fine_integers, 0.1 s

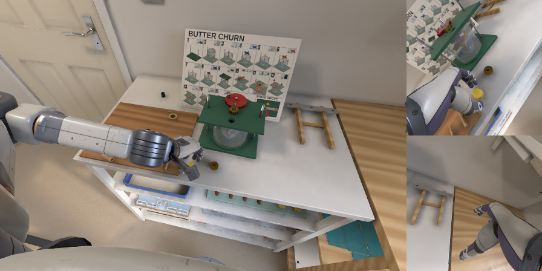R 530 -412 232, 0 0 -100, 89 -46 0, 96, tips 15 -13 123, 24 106 124, 6 106 125, -10 40 66, -21 39 60. L 404 116 28, 0 0 -100, -91 41 0, 43, tips 15 -18 124, 24 -76 125, 6 -76 126, -10 -40 66, -21 -39 59. Base. Head 12 51. Camera 125 16 532, 62 13 -77, 21 -98 0
52988,-41220,23177,26776,16366,19,9600,1532,-1281,12265,2389,10592,12413,623,10598,12522,-978,4009,6589,-2147,3914,5967,40449,11633,2841,17096,-26356,-24,4327,1485,-1793,12443,2361,-7618,12533,627,-7623,12556,-1026,-4015,6587,-2139,-3940,5917,0,0,0,2084,8824

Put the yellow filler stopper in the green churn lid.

52949,-41220,23179,26776,16366,23,9600,1535,-1185,12280,2382,10531,12440,617,10576,12496,-983,4022,6518,-2128,3914,5977,40400,11729,2406,17094,-26383,-40,4350,1497,-1771,12444,2358,-7623,12531,624,-7628,12552,-1038,-4013,6550,-2178,-3969,5913,1,-9,1,2084,8824
